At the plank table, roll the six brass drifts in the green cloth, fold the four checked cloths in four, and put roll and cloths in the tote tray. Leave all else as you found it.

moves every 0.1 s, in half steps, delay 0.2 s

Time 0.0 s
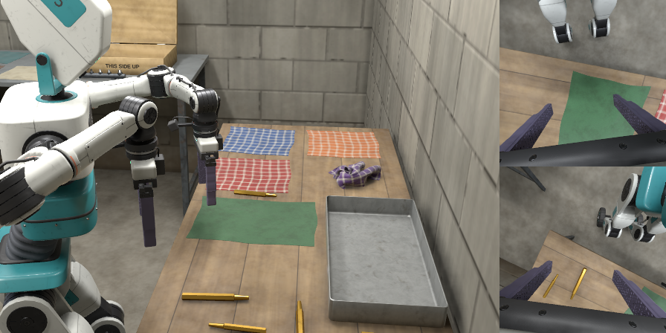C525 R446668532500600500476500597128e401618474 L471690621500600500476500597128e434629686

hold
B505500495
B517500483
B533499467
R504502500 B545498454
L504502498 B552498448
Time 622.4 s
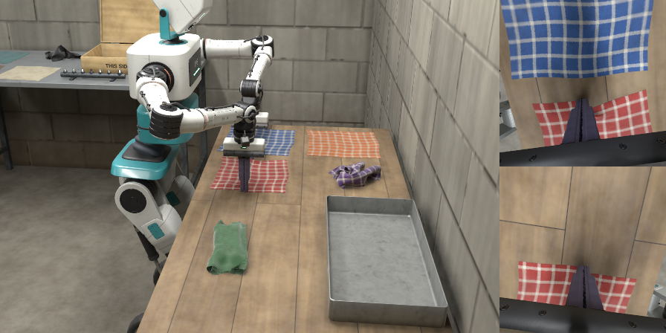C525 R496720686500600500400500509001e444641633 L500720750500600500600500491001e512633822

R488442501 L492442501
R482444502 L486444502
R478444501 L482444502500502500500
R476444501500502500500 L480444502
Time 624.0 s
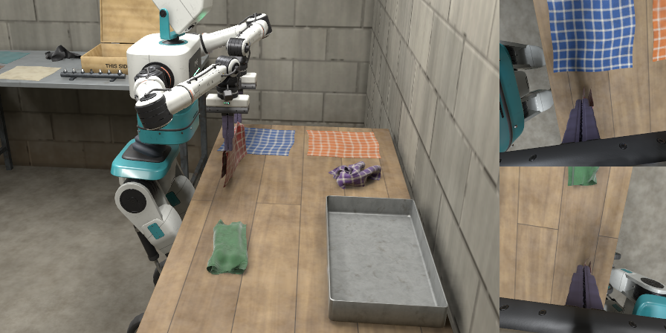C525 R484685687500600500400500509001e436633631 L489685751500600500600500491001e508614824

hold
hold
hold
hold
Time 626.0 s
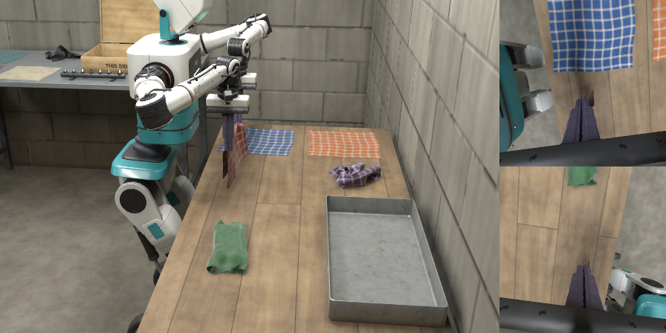C525 R484685687500600500400500509001e436633631 L490685751500600500600500491001e508614824

R508518499501500508500 L510520499501500510500
R516528498501500510500 L518526498501500512500
R522532497501500512500 L520530498501500512500
R526532499501500512500e531498508 L524532499501500512500
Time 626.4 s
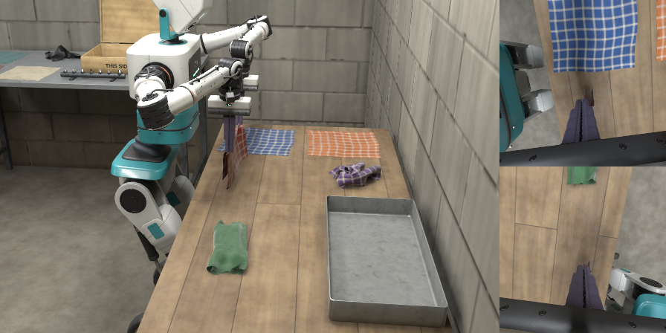C525 R484687687497600500400497509001e438634632 L491687751497600500600503491001e509616824

R526532499501500512500e533500510 L528532499501500510500
R528530497501500510500 L528530499501500510500
R530530497501500508500 L528530497499500510500
R532528496499500508500 L530530497499500510500
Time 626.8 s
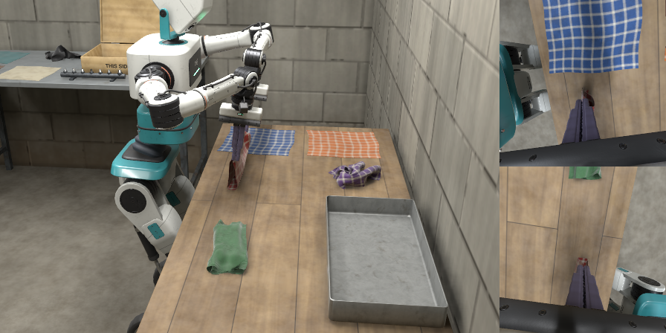C525 R489693687488599501401488509001e445635633 L495693751488599501599512491001e511623824

R532528498499500508500 L532528498501500508500
R532528498501500508500 L532526496501500508500
R532528496501500508500 L532528496501500508500
R532526496501500508500 L532528498501500508500
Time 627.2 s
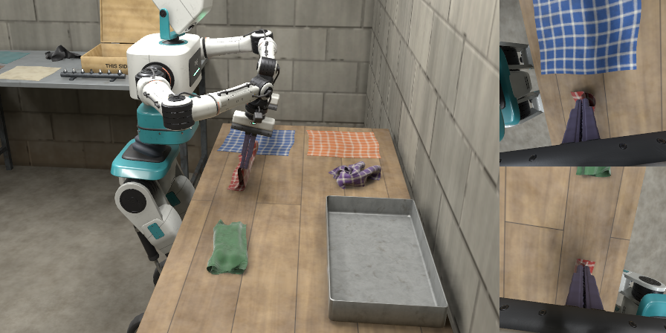C525 R497700686480598502402480509001e453637636 L503700750480598502598520491001e511629824

R532526496501500508500 L532526498501500508500
R532526498501500508500 L532526496501500508500e500518480
R534526498501500508500 L534528496501500508500e498514480
R534528496501500508500 L534528498501500508500
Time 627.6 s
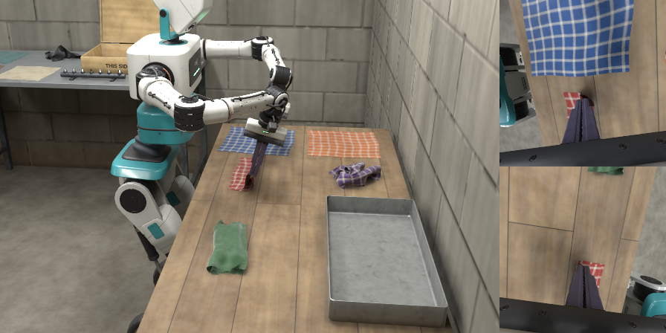C525 R503705685474596503404474509001e460639640 L509705750474596503596526491001e512635821

R532526496499500508500 L534526498501500508500
R532524496499500508500 L534524496499500508500
R534524496501500508500 L534524496501500508500
R534522498501500506500 L532522496501500508500
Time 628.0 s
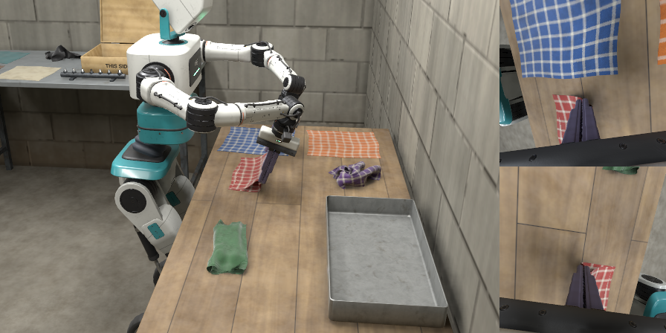C525 R511712685466594503406466509001e468642646 L517712749466594504594534492001e511639815

R530520499500500504500 L530520499
R526516497500500504500 L526516499500500502500
R520510498 L522510497500500502500
R512506499 L512506499500500502500
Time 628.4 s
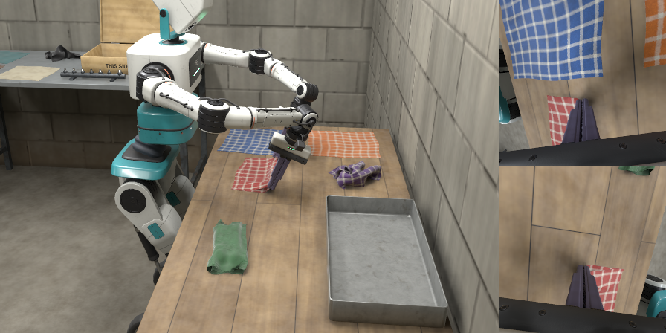C525 R518717684461592504408461509001e476645652 L524717748461592504591539491001e509644808

R504502500498498500500
hold
hold
hold
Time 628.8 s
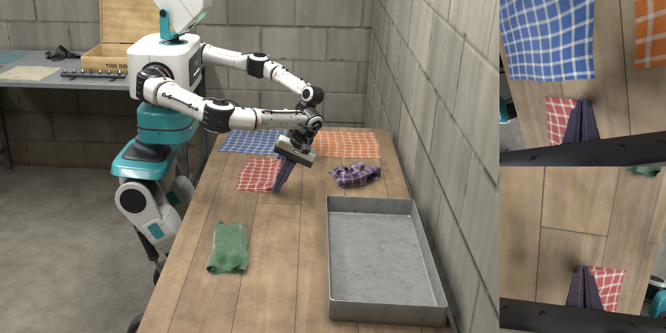C525 R521719684460591504409459508001e479646655 L527719748459591504591541491001e508646803

R506500499499502494515 L506500499499500494515
R512502499498502486500e488488485 L512502499498500486500
R514502498500500484500 L514502498500500484500
R516500498500500486500 L516500498500500484500
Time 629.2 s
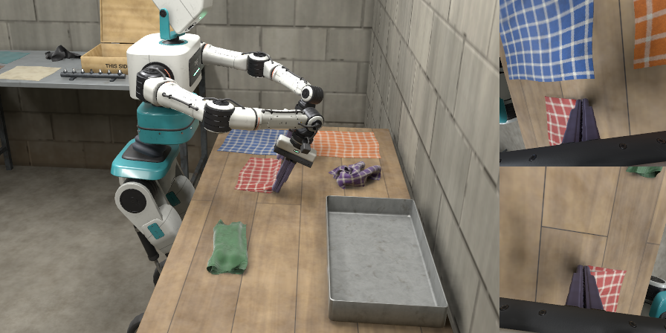C525 R522719684461592503408461509001e478645655 L527719748461592504592539491001e508645804

R518502498498500484500 L520500498498500484500
R520502498498500482500 L520502498498500484500
R522500499498500484500 L520502498498500484500
R520500500498500486500 L520500498498500486500e502484514
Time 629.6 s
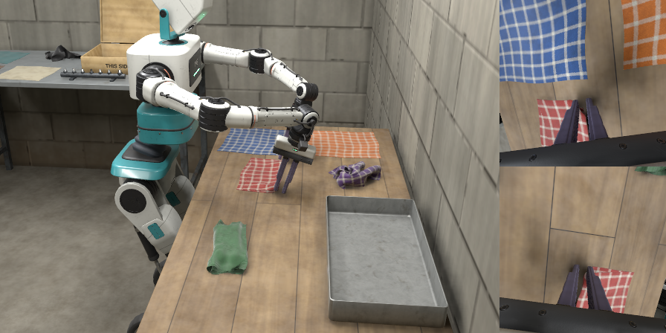C525 R525719683473596502404473509016e475644652 L531719747473596503596527491016e510643808

R512502499 L512500501499500492500
R504500500 L504500500
hold
hold
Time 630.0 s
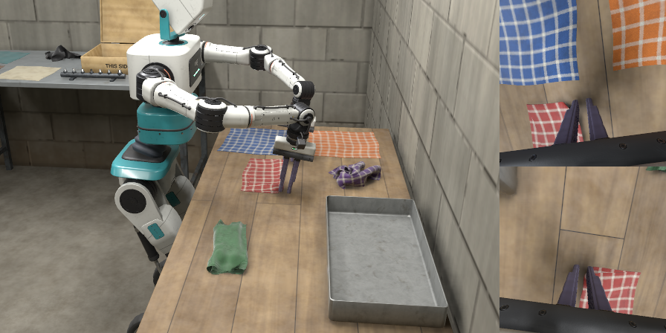C525 R529719683482598501402482509016e473643650 L535719747482598502598518491016e510641810

R500482500501500494518 L500482500500500496518
R496464502501500490500 L498464502499500490500
R483454510499506488500 L497454506497506488500
R468456520499514490500 L493456511497512490500
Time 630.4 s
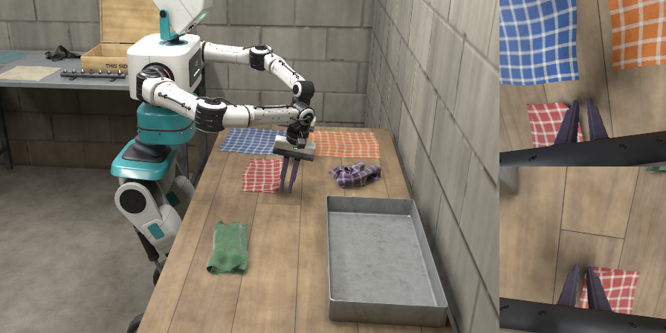C525 R529718683484599502402484509016e473643649 L535718747484599502598517491016e510640811

R455464527501520492500 L493464513497518492500
R446474534501522494500e465484474 L494472515495524495500
R440478537501524494500 L492478517496526496500
R440478537501526494500 L490478517496524496500
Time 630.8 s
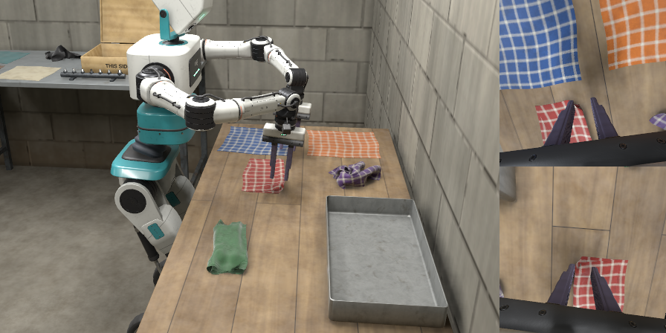C525 R523708687493600502402492518034e465639643 L534709749492600500598508482034e511633818

R442480537502524496500 L490478517496524496500
R442480537502524496500 L492478517496524496500
R442478537502524496500 L492480519496524496500e498484532
R446480534504522496500 L492480517496522496500
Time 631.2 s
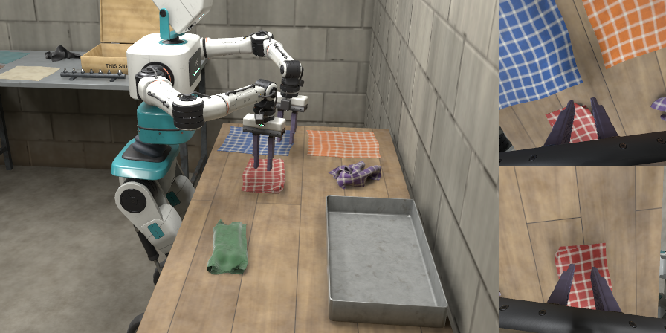C525 R510704695499600503407498536034e458637639 L532703753495600498593504463034e512630825

R466488520502514498500 L495488511498512496500
L498498502500504500500
hold
hold
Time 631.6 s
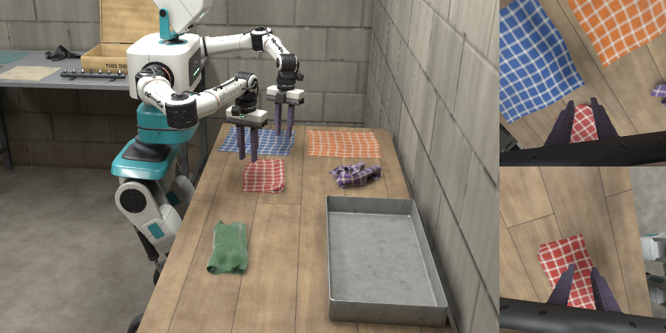C525 R499700702504600504413501550034e454636637 L530700756498600495587499450034e511628831

B500500499
R500500502 B499500489
L500500500 B497500472
R498500498 B496500457
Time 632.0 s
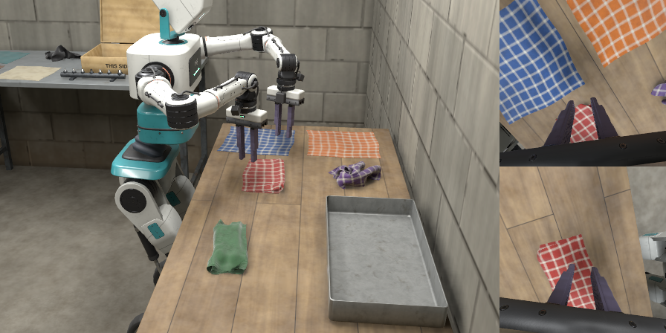C525 R499700702503600504414500550034e454636637 L530700756497600496586500449034e511628831

L498498496 B496500451
B497500457
B498500472
L502500502
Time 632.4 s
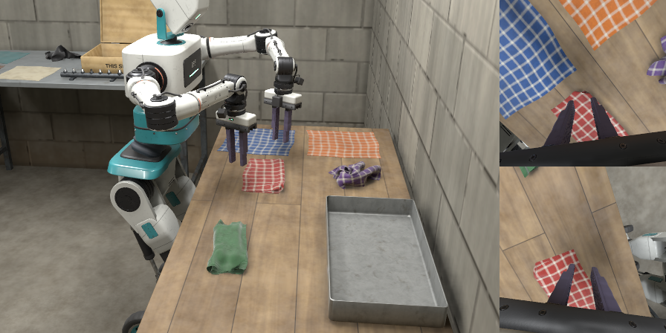C525 R489700693503600504420500560034e438636634 L527700743497600496580500440034e516628820

R502500502 L502500504
hold
hold
hold
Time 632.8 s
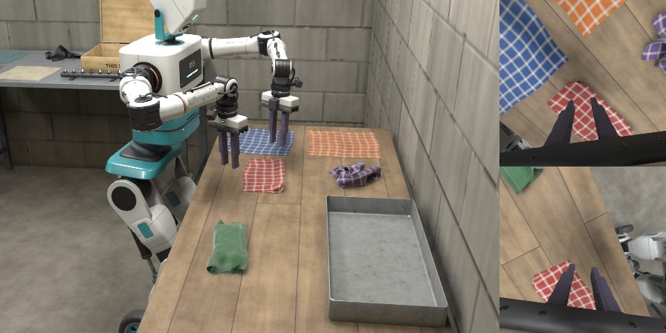C525 R485700690504600504423500564034e430636633 L525700738496600496577500436034e518628814

R506504513500514498500 L503504490500514500500
R511508527502528498500 L504508479498528502500
R514510531502532498500 L505510475498532502500
R513508529502532498500 L505510475498532502500
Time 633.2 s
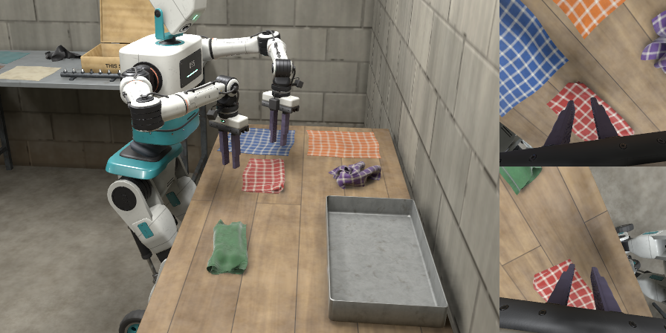C525 R486700691504600504426501567034e432636633 L525700737496600496574500433034e518628814

R512508531502532498500 L505508475500532502500
R512508531502534498500 L503508477500534502500
R513508529502534498500 L505508477498534502500
R513510529502532498500 L505510475498532500500
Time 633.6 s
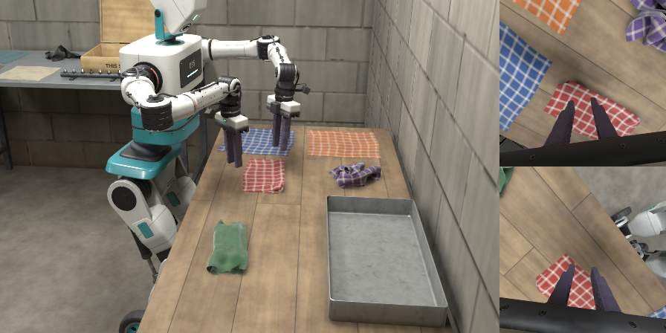C525 R488702697507600503445501583034e438637635 L526702731493600497555501417034e517631807

R512510531502532498500 L505510475498532500500
R512508531500532498500 L505508475498532502500e490506467
R514508531500532498500 L505508477498532502500e488500469
R513510529502534498500e530498519 L505510477498532502500
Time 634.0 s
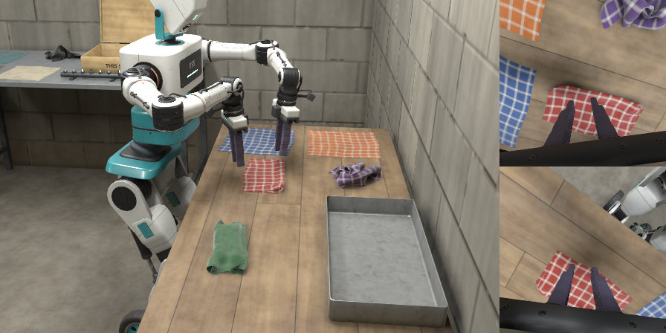C525 R491704704509600502467501595034e445638639 L527704726491600498532501405034e516634800

R513508527502534498500 L505508477498532502500
R513508529502532496500 L503510477498532500500
R513518529502528498500 L501518476498528500500
R515524528502522498500 L501526474500522500500
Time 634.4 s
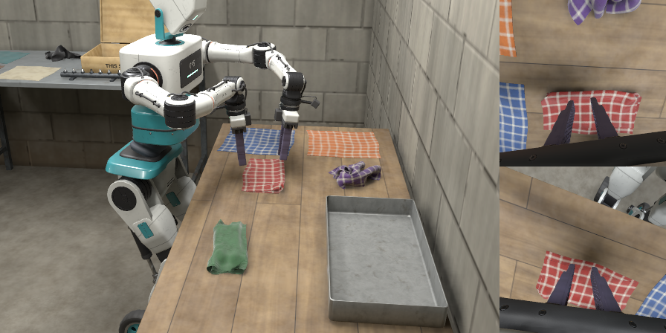C525 R494706711511599500493501600034e453638643 L528706721488599500508501400034e513635792

R515532522502512498500 L499532478500512500500
R512534517 L496534484
R507522509500500500500 L497522492
hold
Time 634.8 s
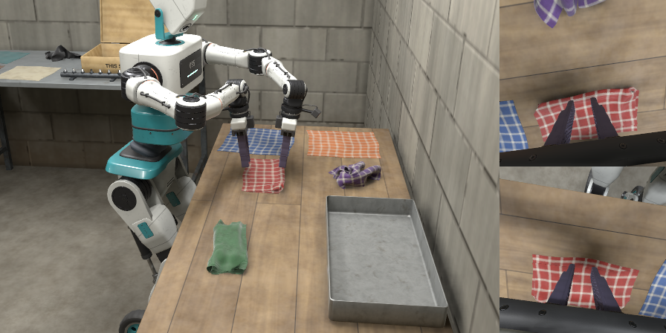C525 R497711716512599499509500600034e459641648 L528711716488599502491501400034e509639784

hold
hold
R500512500 L502514500500502500503
R502526500 L504526502
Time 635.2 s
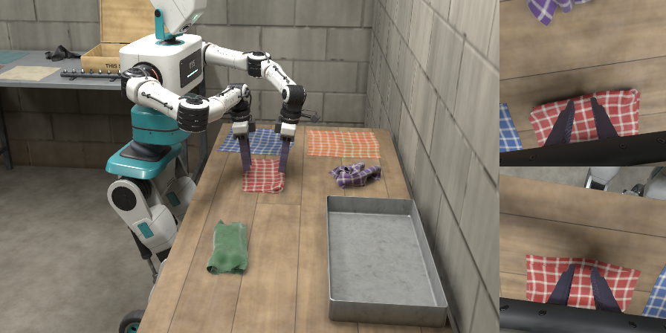C525 R498714718512599499509500600034e461643649 L528714715488599501491500400034e508640783

R502528502 L504528502
R500522502 L502522502
R500516500 L502516502
R502512500 L502512502500498500497
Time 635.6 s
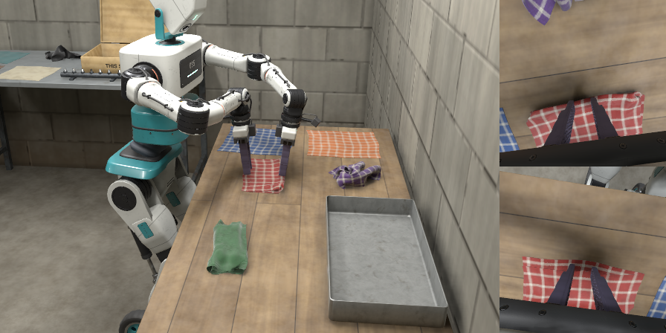C525 R499718718512599499509500600034e461645650 L529718715488599502490500400035e508643783

R502508500
R500506500 L500504500500500500500
L500504500500500500509
L500504502
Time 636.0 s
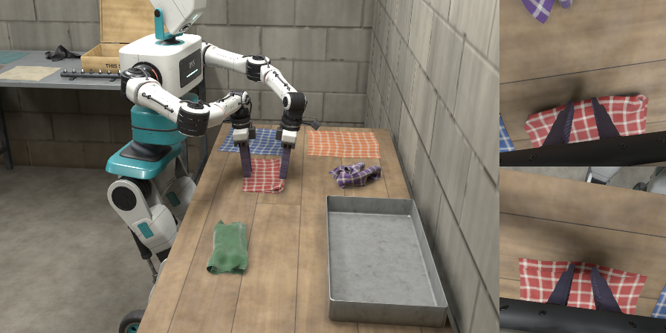C525 R499720718512599499509500600034e461646650 L529720715488599501491500400037e508644783

hold
hold
hold
hold
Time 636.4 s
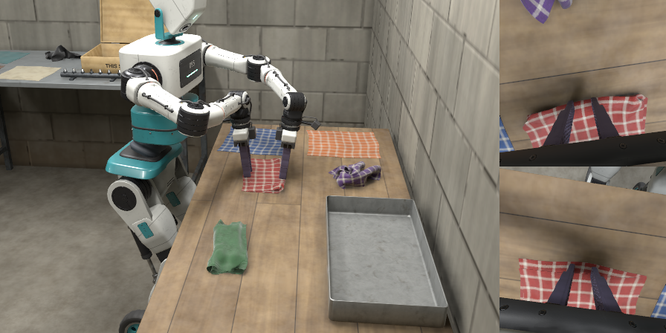C525 R499720718512599499509500600034e461646650 L529720715488599501491500400036e508644783

R500506500500500500497 L500504502500500500497
hold
hold
R500506500500500500496 L500504500502500502508
R500506500500500500508 L500504500502500502497
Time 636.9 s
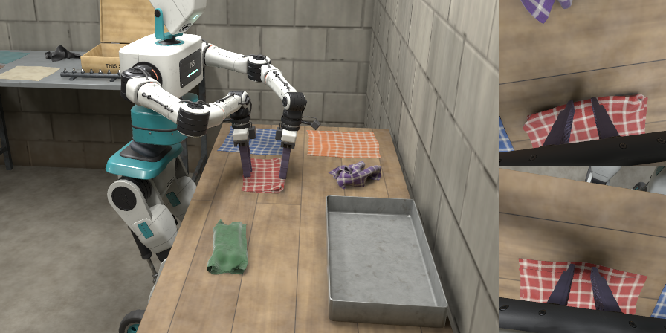C525 R499720718512599499509500600034e461646650 L529720715488599500491499400033e508644784

R500506500500500500497
hold
L500504500500500500508
hold
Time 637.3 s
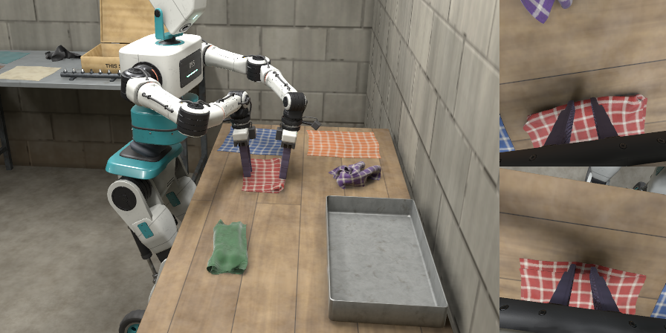C525 R499720718513599499509500600030e461646650 L529720715488599501491500400034e508644783

R500506500500500502497 L500504502502500500497
hold
R500506500500500500497
L500504502500500502497
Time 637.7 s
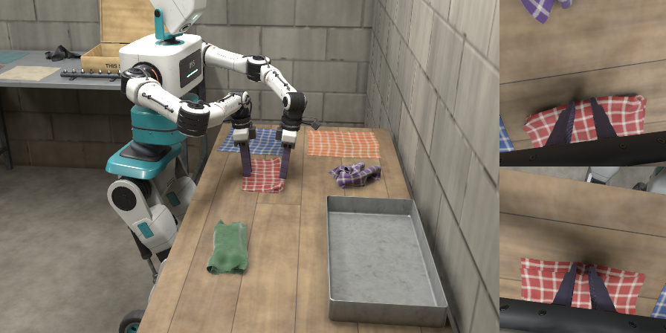C525 R499720718512599499509500600025e461646650 L529720715488599501491500400032e508644783

R500506498500500500497
L500504502500500500497
R500506500500500500497
L500504502502500500497
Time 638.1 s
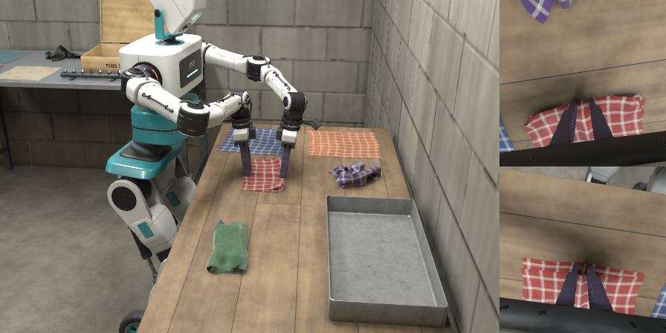C525 R499720718512599499509500600019e461646650 L529720715488599501491499400022e508644783

R500506500500500500497
L500504502502500502497
R498506498500500500497
L500504500500500500497
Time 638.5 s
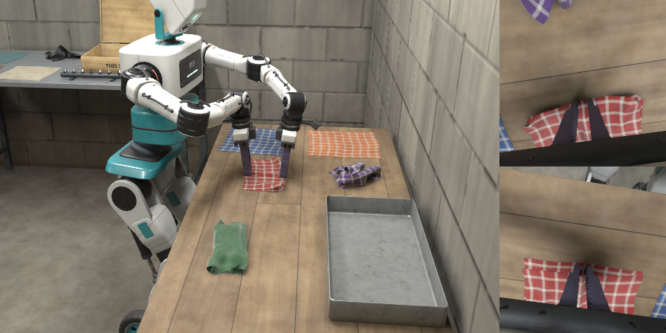C525 R499720718513599499509500600013e461646650 L529720715488599501491500400016e508644783

R500506500500500502497
L500504502500500500497
R500506500500500500500
L500504502502500502497
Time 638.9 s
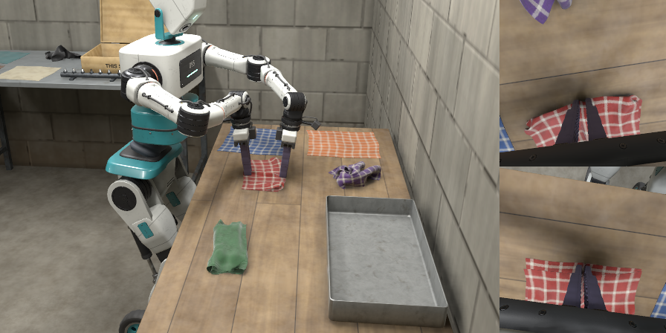C525 R499720718512599499509500600006e461646650 L529720715488599501491500400011e508644783

hold
L500504500500500500497
hold
L500504502
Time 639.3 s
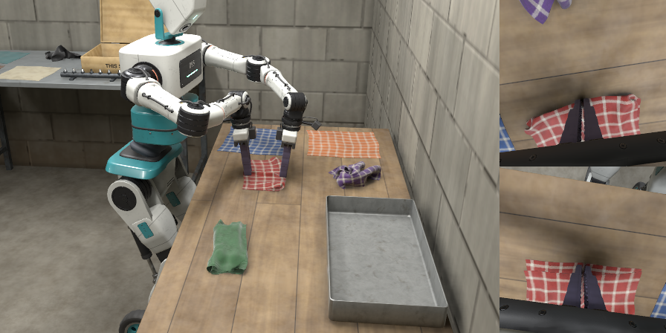C525 R499720718512599499509500600006e461646650 L529720715488599501491500400006e508644783

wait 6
R498504498
hold
R500504500
hold
hold
L500502502
R500502500
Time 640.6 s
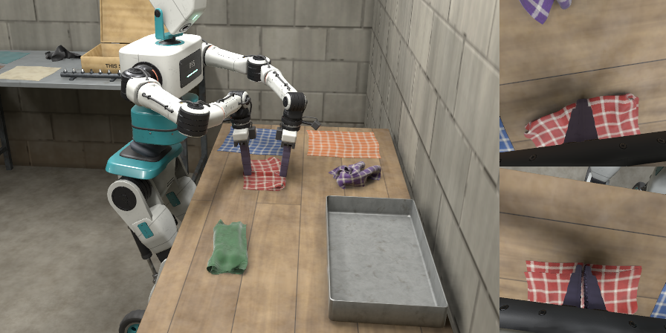C525 R499720718512599499509500600006e461646650 L529720715488599501490499400000e508644784

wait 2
R500496500 L500494502
R500488500 L500486500
R500480500 L500480500500498500500
R498478498 L498478500
R500476500500498500500e500480496 L500474500
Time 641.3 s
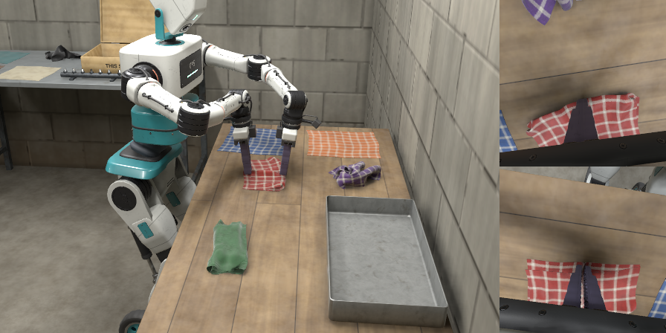C525 R499718718512599499509500600006e461646650 L529718715488599501491500400000e508644784

R502472500 L500472500
R500470500 L500472500
R500472500 L500472500
R500484500 L500484500
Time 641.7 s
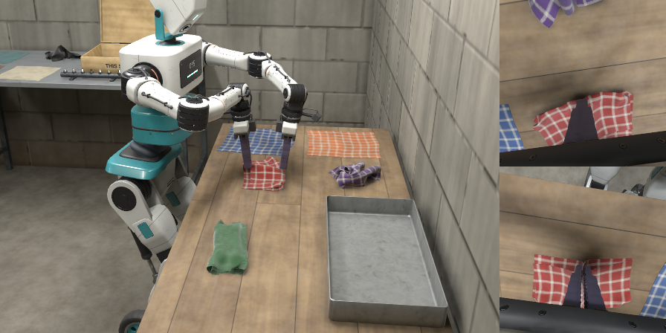C525 R499713718512599499508500600006e461642649 L529713716488599501491500400000e509641784

L500496500
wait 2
L500500500500498500540
L500500500500498500540
L500500500500500500540
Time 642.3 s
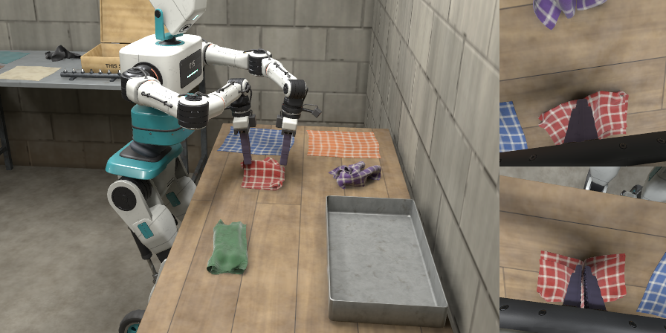C525 R499710718512599499508500600006e461640649 L529710715488599501491500400000e509639785

L500500500500500500540
L500500500500500500540
L500500500500500500520
hold
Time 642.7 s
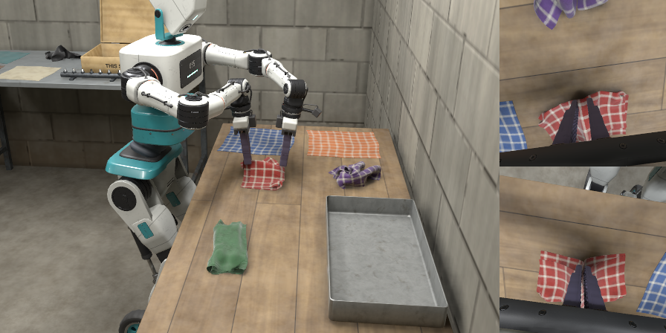C525 R499710718512599499508500600006e461641649 L529710715488599501492500400030e509639785

hold
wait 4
L496508504500502500506e504496502
L495514509
L495516511
